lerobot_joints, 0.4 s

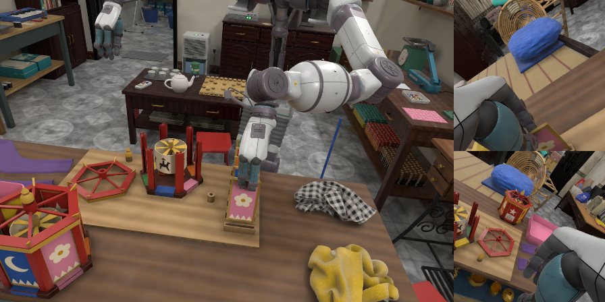R joints 67 84 -56 117 -108 58 -154, 603 -437 345, 0 0 -100, 98 18 0, 26, tips 22 35 153, 30 82 155, 6 81 154. L joints 70 36 -60 83 32 -77 62, 856 229 194, 0 0 -100, -94 -34 0, 0, tips 21 -47 153, 29 -67 155, 6 -68 154. Torso joints 550. Camera 1465 425 694, -77 -33 -54, -44 89 8
{"right_j1.pos": 67.2, "right_j2.pos": 83.8, "right_j3.pos": -55.7, "right_j4.pos": 117.0, "right_j5.pos": -108.1, "right_j6.pos": 57.6, "right_j7.pos": -153.9, "right_grip.pos": 22, "right_thumb_x.pos": 21.7, "right_thumb_y.pos": 34.6, "right_thumb_z.pos": 153.1, "right_index_x.pos": 30.2, "right_index_y.pos": 81.5, "right_index_z.pos": 154.8, "right_middle_x.pos": 5.8, "right_middle_y.pos": 80.7, "right_middle_z.pos": 154.3, "left_j1.pos": 69.9, "left_j2.pos": 35.6, "left_j3.pos": -60.5, "left_j4.pos": 83.0, "left_j5.pos": 31.6, "left_j6.pos": -77.1, "left_j7.pos": 61.7, "left_grip.pos": 0, "left_thumb_x.pos": 21.4, "left_thumb_y.pos": -46.9, "left_thumb_z.pos": 153.0, "left_index_x.pos": 29.2, "left_index_y.pos": -67.2, "left_index_z.pos": 154.5, "left_middle_x.pos": 5.8, "left_middle_y.pos": -67.8, "left_middle_z.pos": 154.1, "t1.pos": 549.5}

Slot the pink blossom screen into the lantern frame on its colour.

{"right_j1.pos": 67.1, "right_j2.pos": 83.7, "right_j3.pos": -55.8, "right_j4.pos": 116.9, "right_j5.pos": -108.2, "right_j6.pos": 57.6, "right_j7.pos": -154.0, "right_grip.pos": 22, "right_thumb_x.pos": 21.7, "right_thumb_y.pos": 34.7, "right_thumb_z.pos": 153.1, "right_index_x.pos": 30.2, "right_index_y.pos": 81.6, "right_index_z.pos": 154.8, "right_middle_x.pos": 5.8, "right_middle_y.pos": 80.9, "right_middle_z.pos": 154.4, "left_j1.pos": 75.9, "left_j2.pos": 37.9, "left_j3.pos": -58.4, "left_j4.pos": 88.8, "left_j5.pos": 44.1, "left_j6.pos": -76.8, "left_j7.pos": 43.5, "left_grip.pos": 0, "left_thumb_x.pos": 22.7, "left_thumb_y.pos": -60.4, "left_thumb_z.pos": 148.6, "left_index_x.pos": 28.9, "left_index_y.pos": -57.2, "left_index_z.pos": 150.8, "left_middle_x.pos": 5.7, "left_middle_y.pos": -63.3, "left_middle_z.pos": 152.3, "t1.pos": 550.0}
